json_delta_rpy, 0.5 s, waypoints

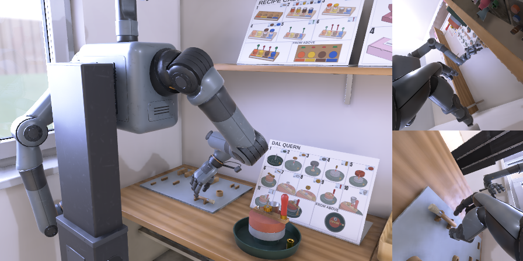R 406 22 56, 18 43 -88, -98 15 -13, 19, tips 17 22 124, 26 72 125, 6 44 75, -13 40 67. L 91 265 114, 88 34 32, -28 93 -22, 96, tips 17 13 122, 29 -106 123, 6 -107 125, -18 -107 121. Base. Camera -547 -792 614, 73 64 -23, 66 -75 0

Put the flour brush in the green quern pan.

{"right": {"position": {"x": -1.8, "y": -10.3, "z": -21.0}, "grip": 0.13, "thumb": {"thumb_x": 0.0, "thumb_y": 4.2, "thumb_z": -0.5}, "index": {"index_x": -0.4, "index_y": -7.1, "index_z": -0.7}, "middle": {"middle_x": 0.0, "middle_y": 0.4, "middle_z": -0.2}, "ring": {"ring_x": 0.0, "ring_y": 0.0, "ring_z": -0.5}}, "left": {"position": {"x": 0.0, "y": -0.1, "z": 0.0}, "index": {"index_x": 0.0, "index_y": 0.1, "index_z": 0.0}, "middle": {"middle_x": 0.0, "middle_y": 0.1, "middle_z": 0.0}}}
